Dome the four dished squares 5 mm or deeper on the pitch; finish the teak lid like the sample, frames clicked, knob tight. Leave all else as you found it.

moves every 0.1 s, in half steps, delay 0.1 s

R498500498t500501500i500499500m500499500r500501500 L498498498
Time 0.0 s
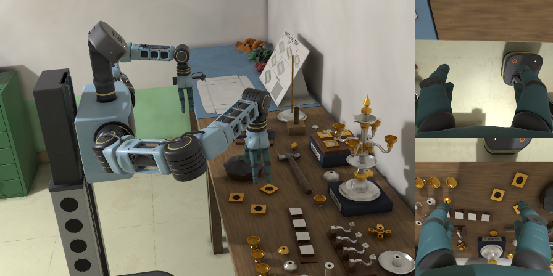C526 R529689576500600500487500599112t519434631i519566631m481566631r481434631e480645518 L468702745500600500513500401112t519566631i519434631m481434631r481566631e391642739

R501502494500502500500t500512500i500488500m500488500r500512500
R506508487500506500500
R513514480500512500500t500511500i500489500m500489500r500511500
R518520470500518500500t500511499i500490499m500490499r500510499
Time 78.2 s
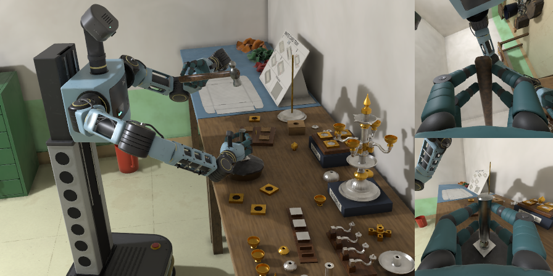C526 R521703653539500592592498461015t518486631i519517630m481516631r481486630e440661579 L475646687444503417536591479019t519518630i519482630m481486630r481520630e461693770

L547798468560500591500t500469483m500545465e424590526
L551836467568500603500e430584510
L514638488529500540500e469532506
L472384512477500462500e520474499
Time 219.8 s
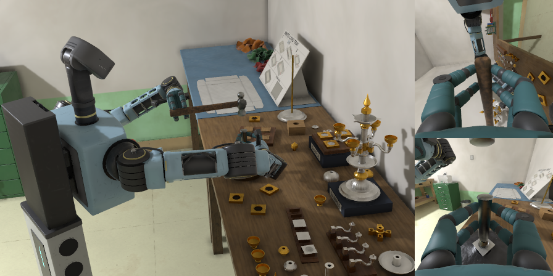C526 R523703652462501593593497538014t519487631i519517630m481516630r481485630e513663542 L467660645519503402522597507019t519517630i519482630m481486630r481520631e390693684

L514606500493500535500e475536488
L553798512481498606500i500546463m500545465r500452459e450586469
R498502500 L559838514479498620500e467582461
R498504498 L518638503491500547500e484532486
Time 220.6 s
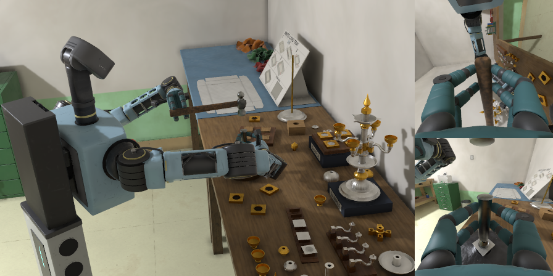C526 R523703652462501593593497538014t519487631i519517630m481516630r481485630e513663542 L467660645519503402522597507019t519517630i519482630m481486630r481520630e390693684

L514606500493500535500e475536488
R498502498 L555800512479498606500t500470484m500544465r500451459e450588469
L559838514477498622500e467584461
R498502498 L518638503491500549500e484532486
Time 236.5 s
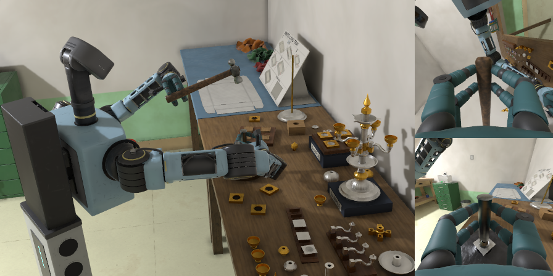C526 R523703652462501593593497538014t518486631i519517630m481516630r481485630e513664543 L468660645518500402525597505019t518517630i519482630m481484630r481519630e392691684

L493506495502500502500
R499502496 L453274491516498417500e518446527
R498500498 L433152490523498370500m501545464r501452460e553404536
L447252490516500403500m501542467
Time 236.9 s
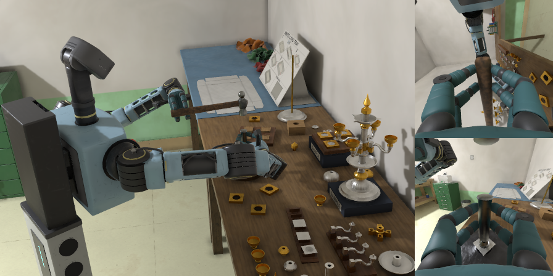C526 R523703652462501593593497538014t518486631i519517630m481516630r481485630e513663542 L468660646518500402523597505019t519517630i519482630m481486630r481520630e390695683

L491488495499502492500
L538716503485500577500i501546463m501544465r501451459e461566478
R500502500 L567850510478500626500e463588460
L542752504485502591500
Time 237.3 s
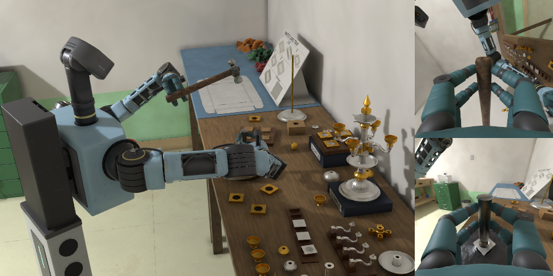C526 R523703652462501593593497538014t518486631i519517630m481516630r481485630e513664542 L468660645518500402525597505019t518517629i519482630m481484630r481519630e392691684

R498504498 L493506495502500502500
L453274491516498417500e516448527
R498502498 L433152490523498370500i501547462m501545464r501452460e551404538
R498500498 L447254490516500403500t500471485m501542466e547426525
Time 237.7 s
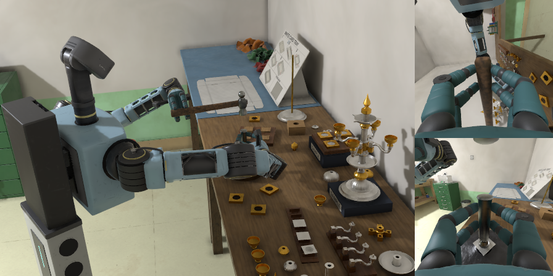C526 R523703652462501593593497538014t518486631i519517630m481516630r481485630e513663542 L468660646518500402523597505019t519517629i519482630m481485630r481520630e390695682

L491488495501502492500e502500500
L538716503485500577500m501545465r501451459e463566477
L567850510478500626500e465590461
R498502500 L542752504485502591500
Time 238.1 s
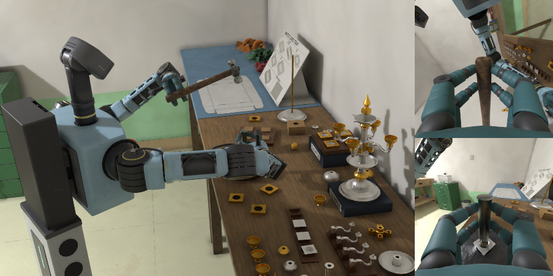C526 R523703652462501593593497538014t518486631i519517630m481516630r481485630e513664543 L468660646518500402525597505019t518517630i519482630m481484630r481519630e392691685

L495508495502500502500
L469374492510500455500
L482428495508500475500e498482512
R498500498 L500528498499500508500
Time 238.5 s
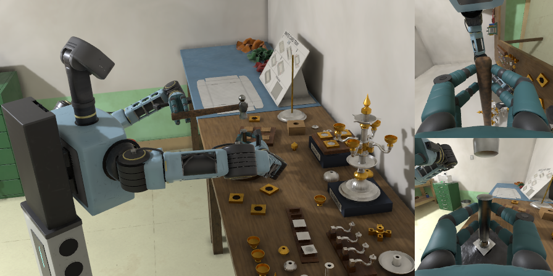C526 R523703652462501593593497538014t518486631i519517630m481516631r481486630e513663542 L469668645518501402513599503019t519518630i519482630m481485630r481519631e390696682

L510560501
hold
R498502498
hold
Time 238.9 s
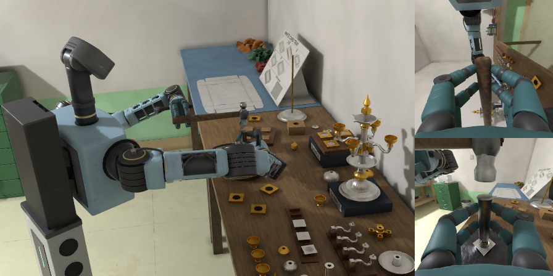C526 R523703652462501593593497538014t518486631i519517630m481516631r481485630e513663542 L470676646518500402505600501019t519517630i519482630m481485630r481520631e389697682

hold
L498468498
R498498498 L498440502502498498500
R498476498 L495420520505488511500
R498452498 L492426543509472523500
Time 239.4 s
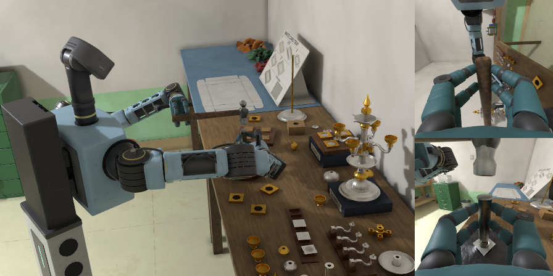C526 R523703652462501593593497538014t518486631i519517630m481516630r481485630e513664542 L470672645518501402504600502019t519517630i519482630m481485630r481520631e389696683

R498432498 L488466567510456540500
R496432499 L485510581513446548500e412452534
R496452497 L484542587514442555500
L487554591514440557500
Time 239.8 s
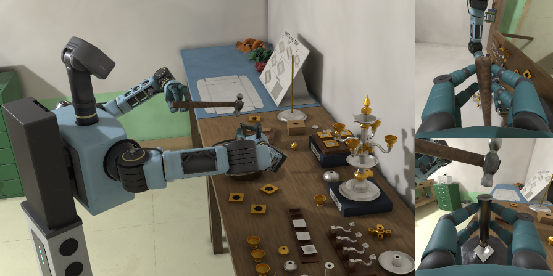C526 R523695652462502593593497538014t518486631i519517630m481516630r481485630e514658540 L470665655536512408482598506019t519517630i519482630m481485630r481520631e381688688

R498492498 L489558591516440559500
L489558589516438559500
L489556589518438559500
L490556587518440559500
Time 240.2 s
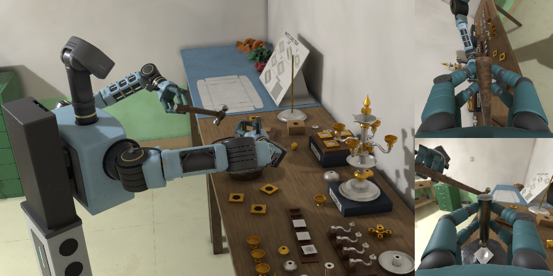C526 R523692652462502593593497538014t518486631i519517630m481516630r481485630e514657539 L468676671557536426447585500019t519517630i519482630m481485630r481519631e367680691

L491556590518440559500
L492558588518440559500
L493558590520438561500
L494558588520438561500
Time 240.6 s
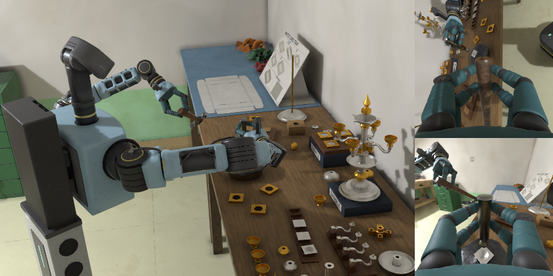C526 R523692652462502593593497538014t518486631i519517630m481516630r481485630e514657539 L467686687561563452423561483019t519517630i519482630m481485630r481519631e363674692

L496556588520438561500
L496556588520440561500
L498558589519440563500
L498558589519440565500
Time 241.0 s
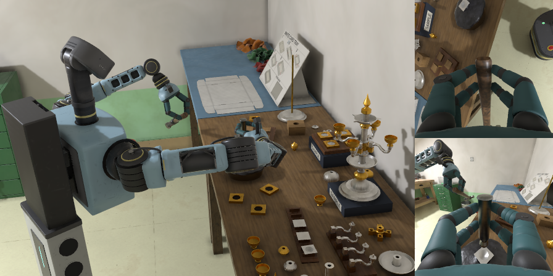C526 R523692652462502593593497538014t518486631i519517630m481516630r481485630e514657539 L466697703547586477416534458019t519517630i519482630m481485631r481519631e370672693

L498558587519440563500
L498556583520442561500
L498546568517452553500
L499534550514464542500
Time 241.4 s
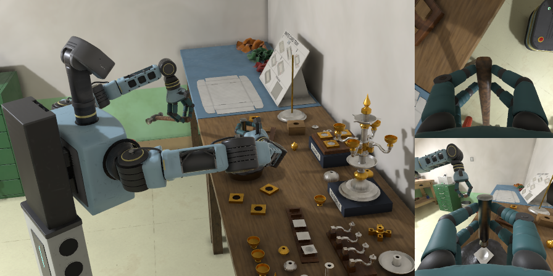C526 R523693652462502593593497538014t518486631i519517630m481516630r481485630e514657539 L465708720518598495428510432019t518517630i519482630m481484631r481519631e386670693

L498518528510478528500
hold
hold
hold
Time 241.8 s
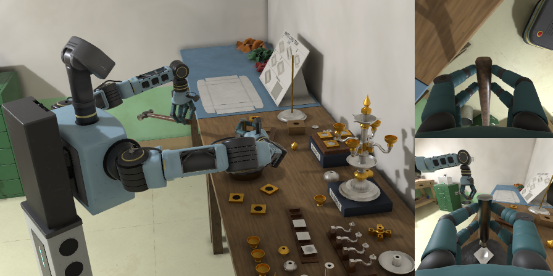C526 R523693652462502593593497538014t518486631i519517630m481516630r481485630e514657539 L465713727500600501439501421019t518517630i519483630m481484631r481519631e397668690

hold
hold
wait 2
L499496494
hold
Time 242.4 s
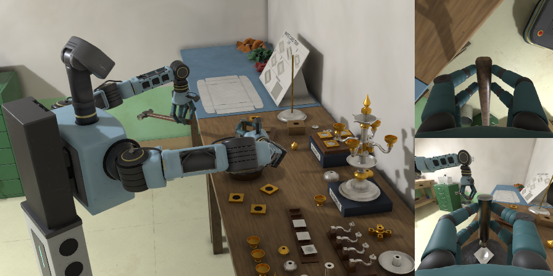C526 R523692652462502593593497538014t518486631i519517630m481516630r481485630e514657539 L465713727500600502439501421019t518517630i519483630m481484631r481519631e397668690

Li500546463m500545463r500451458
hold
hold
B500500497
B501498490
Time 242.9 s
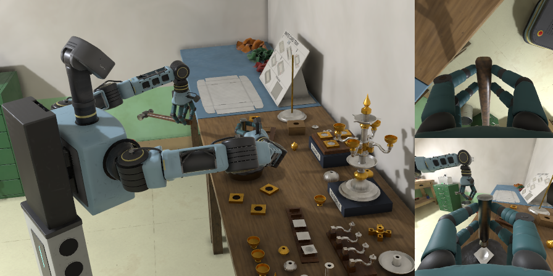C526 R523692652462502593593497538014t518486631i519517630m481516630r481485630e514657539 L465713727500600502439501421019t518517630i519482630m481484631r481519631e397668690

B503497478
B504495466
B505493455
B506492446
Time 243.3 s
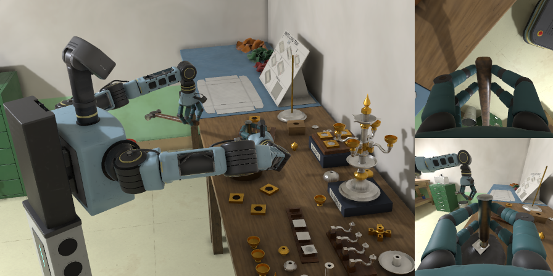C526 R529692645468502595595497532014t518486631i519517630m481516630r481485630e513657532 L475713722500600502435501424019t518517630i519482630m481484631r481519631e406668689

B507491438
L497496495504500503500 B507490431
B507488425
B508488421
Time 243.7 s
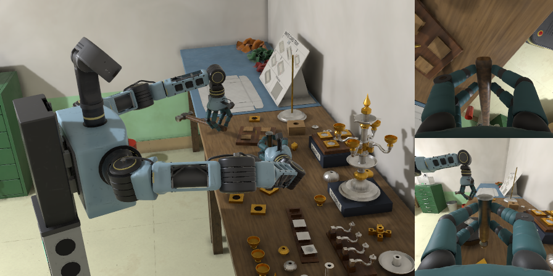C526 R545693618485502599599497515014t518486631i519517630m481516630r481485630e510657510 L505713704500600502422501437019t518517630i519483630m481484631r481519631e431668684

L497494495 B509488420
B509488420
B508488422
B507489425
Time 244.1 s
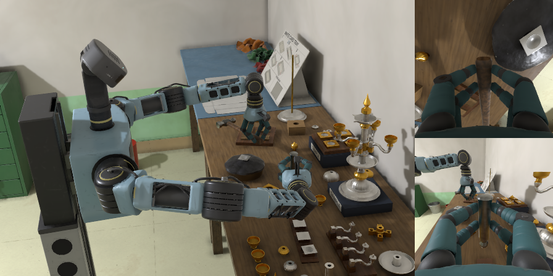C526 R558693580508502600600497492014t518486631i519517630m481516630r481485630e499657483 L540713673501600502410502457019t518517630i519483630m481484631r481519631e463668671

L494494497506500501500 B507489430
B507490437
B506492445
B505494455
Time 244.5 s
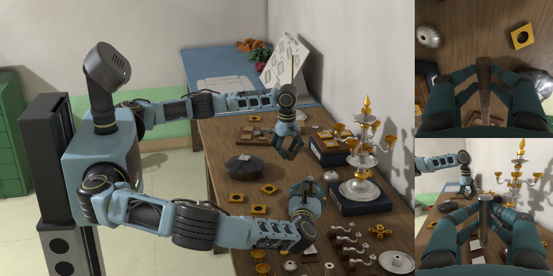C526 R562692544529501596596497471014t518486631i519517630m481516630r481485630e484657462 L563713638501600503403502476019t518517630i519483630m481484631r481519631e488668653

B504495465
L495496503 B503496477
B501498488
hold
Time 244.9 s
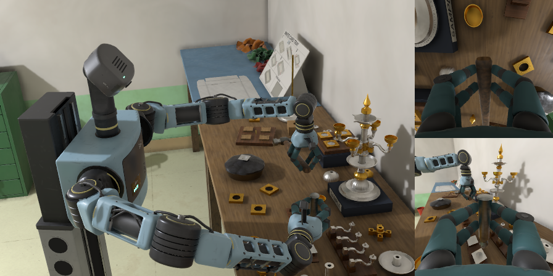C526 R561693525539501592592497461014t518486631i519517630m481516630r481485630e475657452 L573713619502600503401502487019t518517630i519483630m481484631r481519631e499668642

hold
hold
hold
hold
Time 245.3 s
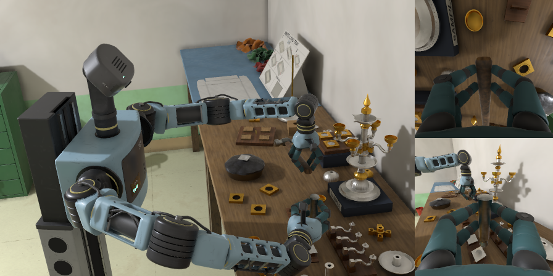C526 R561692525539502592592497461014t518486631i519517630m481516630r481485630e474657452 L573713618502600502401502488019t518517630i519483630m481484631r481519631e500668641

hold
hold
L493518505500500498500
L493540509500498500500
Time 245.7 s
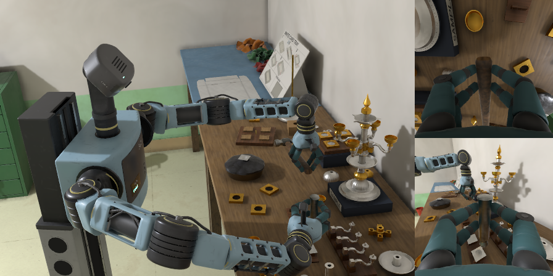C526 R561693524539502592592497461014t518486631i519517630m481516630r481485630e474657452 L573713618502600502401502488019t518517630i519483630m481484631r481519631e500668641

L490554511
L492552511502498502500
L493534507504498503500
L495516503
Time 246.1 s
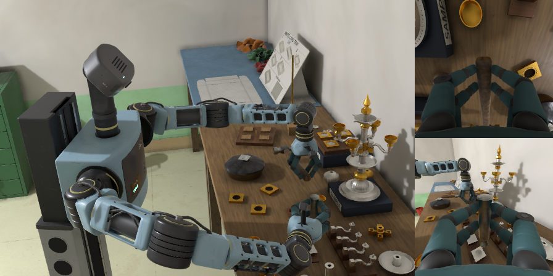C526 R561693524539502592592497461014t518486631i519517630m481516630r481485630e474657452 L573722620502600500401502487019t518517630i519483630m481484631r481519631e498672643

L494502499506500503500
hold
hold
hold
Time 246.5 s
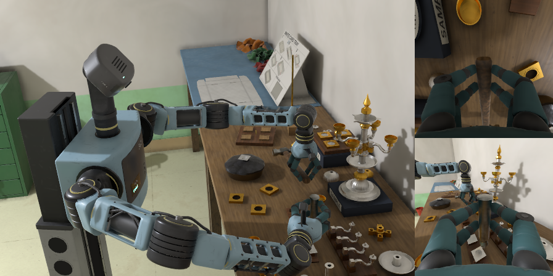C526 R561692524539502592592497461014t518486631i519517630m481516630r481485630e474657452 L572723620501600501401501486019t518517630i519483630m481484631r481519631e498673642

L498516500506500501500
L498534500506500503500
L496546499
L496542499
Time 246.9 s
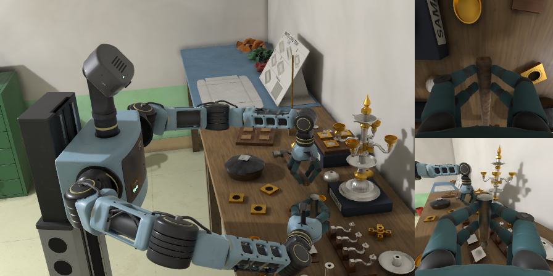C526 R561692524539502592592497461014t518486631i519517630m481516630r481485630e474657452 L572726620500600502401500486019t518517630i519483630m481484631r481519631e498674641

L496526499
hold
L496500497
hold
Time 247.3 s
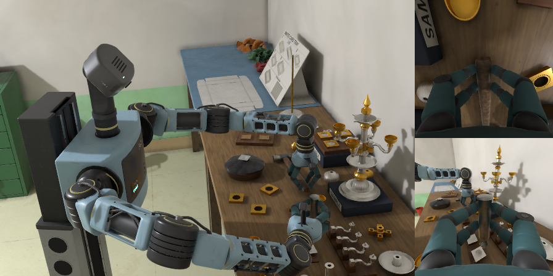C526 R561692524539502592592497461014t518486631i519517630m481516630r481485630e474657452 L572732620499600502401499487019t518517630i519483630m481484631r481519631e498676640

Li500546464m500545462
hold
L496498499
L496502499
L496506499
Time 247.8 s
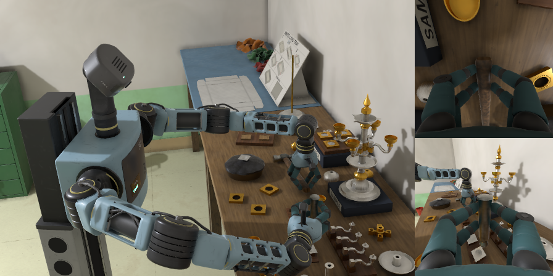C526 R561693524539502592592497461014t518486631i519517630m481516630r481485630e474657452 L572732620499600502401500487019t518518630i519483630m481484631r481519631e499676640

L496508499504498501500
L496508501
L496508501
hold
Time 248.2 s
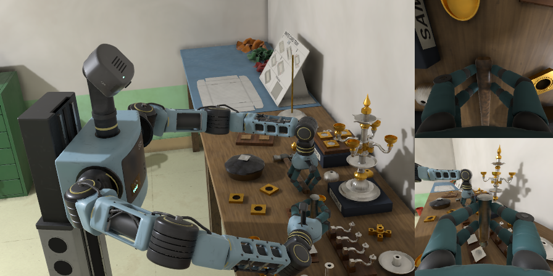C526 R561692524539501592592497461014t518486631i519517630m481516630r481485630e474657452 L572734620499600503401499486019t518518630i519483630m481484631r481518631e499676640

hold
L496496499
hold
hold
hold
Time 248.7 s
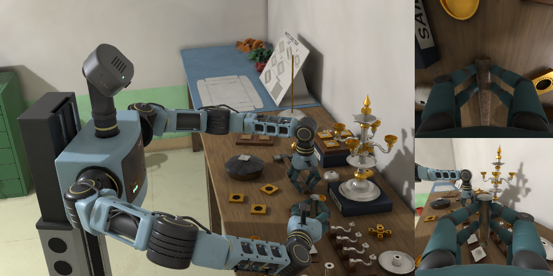C526 R561692524539501592592497461014t518486631i519517630m481516630r481485630e474657452 L572734620499600504401499486019t518518630i519483630m481484631r481518631e499676639

hold
hold
L498500502498500500500t500484494i500527486m500528485r500470484
Lt500499500i500499500m500501500r500501500
L498498502498500500500t500502500i500498500m500498500r500502500
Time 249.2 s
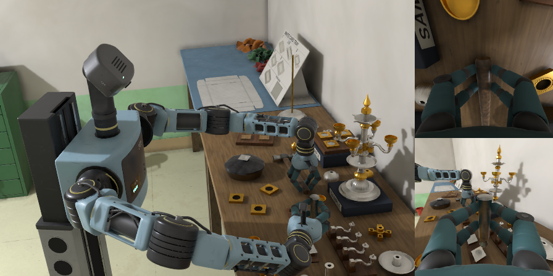C526 R561692524539501592592497461014t518486631i519517630m481516630r481485630e474657452 L572734620499600503401499486019t518518630i519482630m481484631r481519631e499676640

L496498499t500504500i500496500m500496500r500504500
Lt500508500i500493500m500490500r500507500
Lt500510500i500492500m500489499r500508500
Lt500506500i500494500m500492499r500505500
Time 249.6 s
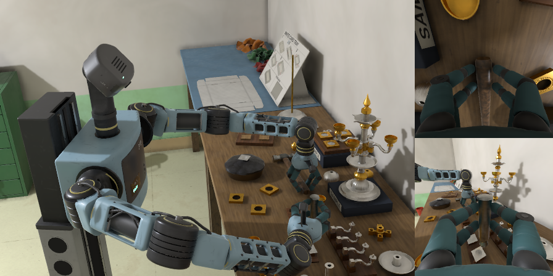C526 R561693524539501592592497461014t518486631i519517630m481516630r481485630e474657452 L572734620499600503401499486032t518524630i519476631m481477631r481524631e499676640

Li500497500m500497500
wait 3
Lt500499501
L498498502
hold
hold
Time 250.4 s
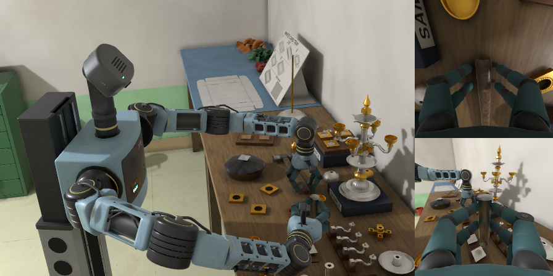C526 R561692524539501592592497461014t518486631i519517630m481516630r481485630e474657452 L572734620499600503401499486040t518528631i519472631m481472631r481528631e499677640

hold
L496472501
Rt501529484i499458469m499457468r499542467 L489446505498504500500
L469422520494520497500
L444416537490540497500
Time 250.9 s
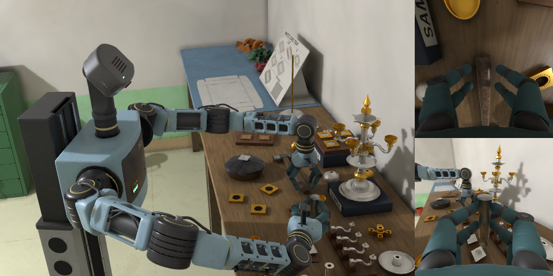C526 R561693524539501592592497461014t518486631i519517630m481516630r481485630e474657452 L572731621499600502401499487040t518528631i519472631m481472631r481528631e498675641

L415428559488560496500
L395446572486574496500
L382462578489584494500
L380466580493588495500
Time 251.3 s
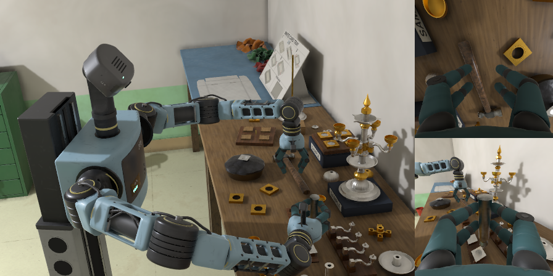C526 R561692524539501592592497461014t519486631i519517630m481516630r481485630e474657452 L561719629502600497401502516040t518528631i519472631m481472631r481528631e488673657

L378468580499592496500
L380468578503592496500
L382470576506592499500
L389472571510590501500
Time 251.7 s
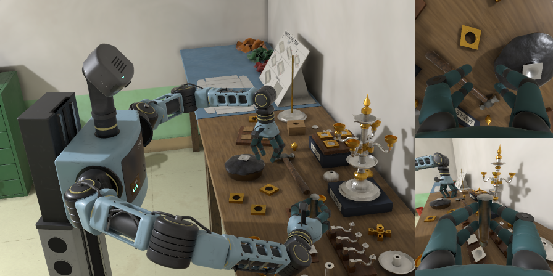C526 R561692524539501592592497461014t519486631i519517630m481516630r481485630e474657452 L541713642503600493422507563040t518528631i519472631m481472631r481528631e468667673

L407476559510576503500
L429480544508558503500
L458488526506536503500
hold
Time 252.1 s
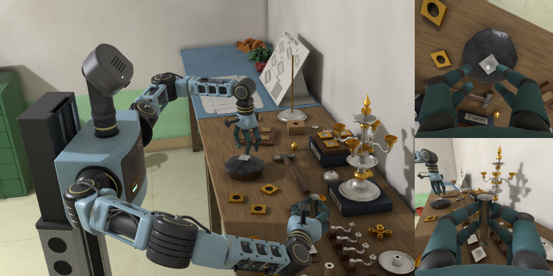C526 R561692524539501592592497461014t519486631i519517630m481516630r481485630e474657452 L525709653502600498458503591040t518528631i519472631m481472631r481528631e452658679

L492498503
hold
hold
L496512497t500499500m500501500
